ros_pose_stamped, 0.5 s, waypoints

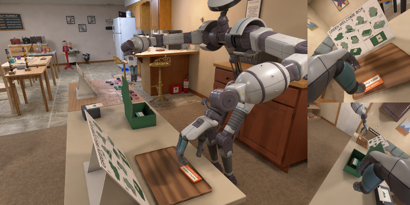R 710 -230 237, 1 0 -100, 16 99 0, 34, tips 22 31 153, 29 86 154, 6 86 155. L 746 637 112, 2 0 -100, -100 -10 -2, 58, tips 21 -19 153, 30 -97 155, 5 -98 155. Base. Camera 1126 1207 586, -35 -87 -35, -93 38 -2
right_pose: {position: {x: 0.7104, y: -0.2295, z: 0.2373}, orientation: {x: 0.081, y: 0.997, z: 0.000, w: 0.003}}
right_gripper: {position: 0.0340}
right_thumb: {thumb_x: 0.0215, thumb_y: 0.0313, thumb_z: 0.1535}
right_index: {index_x: 0.0293, index_y: 0.0856, index_z: 0.1544}
right_middle: {middle_x: 0.0058, middle_y: 0.0857, middle_z: 0.1547}
left_pose: {position: {x: 0.7461, y: 0.6370, z: 0.1117}, orientation: {x: -0.740, y: 0.672, z: -0.009, w: 0.008}}
left_gripper: {position: 0.0584}
left_thumb: {thumb_x: 0.0214, thumb_y: -0.0186, thumb_z: 0.1534}
left_index: {index_x: 0.0300, index_y: -0.0972, index_z: 0.1551}
left_middle: {middle_x: 0.0055, middle_y: -0.0976, middle_z: 0.1546}
base: {forward: 0.0000, left: 0.0000, turn_left: 0.000}

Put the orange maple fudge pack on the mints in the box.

right_pose: {position: {x: 0.7107, y: -0.2292, z: 0.2369}, orientation: {x: 0.080, y: 0.997, z: 0.003, w: 0.000}}
right_gripper: {position: 0.0336}
right_thumb: {thumb_x: 0.0217, thumb_y: 0.0316, thumb_z: 0.1526}
right_index: {index_x: 0.0293, index_y: 0.0860, index_z: 0.1544}
right_middle: {middle_x: 0.0058, middle_y: 0.0862, middle_z: 0.1539}
left_pose: {position: {x: 0.7457, y: 0.6613, z: 0.0863}, orientation: {x: -0.725, y: 0.688, z: -0.010, w: 0.010}}
left_gripper: {position: 0.0582}
left_thumb: {thumb_x: 0.0214, thumb_y: -0.0189, thumb_z: 0.1534}
left_index: {index_x: 0.0300, index_y: -0.0973, index_z: 0.1551}
left_middle: {middle_x: 0.0055, middle_y: -0.0977, middle_z: 0.1546}
base: {forward: 0.0001, left: 0.0001, turn_left: 0.001}
